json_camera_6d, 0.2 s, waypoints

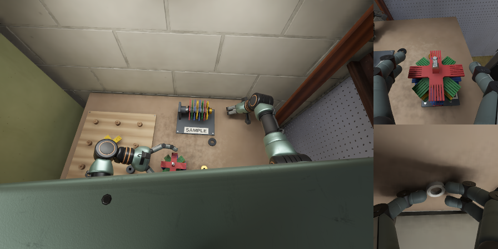R 261 -76 931, -19 7 98, -97 16 -20, 25, tips 0 -21 129, 12 21 130, -12 20 130. L -63 151 660, 88 26 40, -12 94 -33, 106, tips 0 63 146, 12 -55 148, -12 -63 147. Base. Head -4 66. Camera 809, 0 -41 -91
{"right": {"position": [0.261, -0.076, 0.931], "rotation": [0.172, 0.985, -0.034, -0.967, 0.162, -0.198], "gripper": 0.025, "thumb": [0.000, -0.021, 0.129], "index": [0.012, 0.021, 0.130], "middle": [-0.012, 0.020, 0.130]}, "left": {"position": [-0.063, 0.151, 0.660], "rotation": [0.460, -0.242, -0.855, -0.125, 0.935, -0.331], "gripper": 0.106, "thumb": [0.000, 0.063, 0.146], "index": [0.012, -0.055, 0.148], "middle": [-0.012, -0.063, 0.147]}, "base": [0.000, 0.000, 0.000], "head": [-0.070, 1.143]}

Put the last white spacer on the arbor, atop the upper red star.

{"right": {"position": [0.260, -0.075, 0.931], "rotation": [0.172, 0.984, -0.035, -0.967, 0.162, -0.197], "gripper": 0.019, "thumb": [0.000, -0.020, 0.129], "index": [0.012, 0.017, 0.130], "middle": [-0.012, 0.017, 0.131]}, "left": {"position": [-0.090, 0.131, 0.648], "rotation": [0.473, -0.285, -0.833, -0.023, 0.942, -0.335], "gripper": 0.114, "thumb": [0.000, 0.066, 0.146], "index": [0.012, -0.064, 0.147], "middle": [-0.012, -0.065, 0.147]}, "base": [0.000, 0.000, 0.000], "head": [-0.067, 1.143]}
